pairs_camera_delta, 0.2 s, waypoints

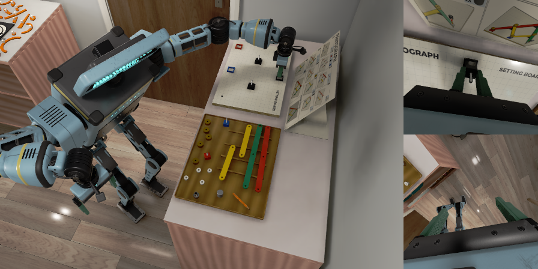R -334 206 1112, 4 59 80, -62 65 -45, 110. L 386 -306 1669, 3 60 80, -29 77 -56, 24. Base. Camera 1239, -4 -59 -80

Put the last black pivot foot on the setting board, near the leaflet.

R: position x=+0 y=+0 z=+0 | L: position x=+3 y=+0 z=+4 rotation rx=+0.1 ry=-0.2 rz=-1.1 grip=-6 | base forward=+0 left=+0 turn_left=+0.0
